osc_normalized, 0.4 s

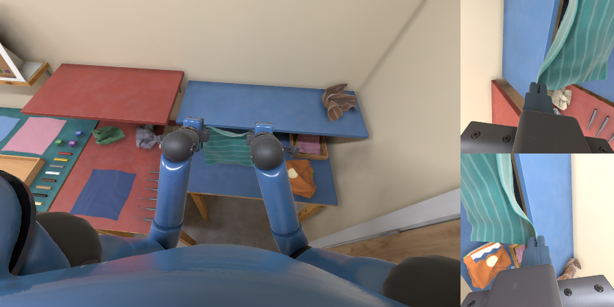R 513 -49 1222, 77 2 -64, 64 2 77, 2. L 511 152 1221, 77 -3 -64, -64 2 -77, 2. Base. Camera 100 8 1755, 51 6 -86, 11 -99 0

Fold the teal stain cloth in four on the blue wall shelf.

[0.288, -0.002, 0.101, 0.004, -0.025, 0.001, 0.99, 0.290, 0.005, 0.099, 0.000, -0.024, 0.000, 1.00, 0.000, 0.000, 0.000]
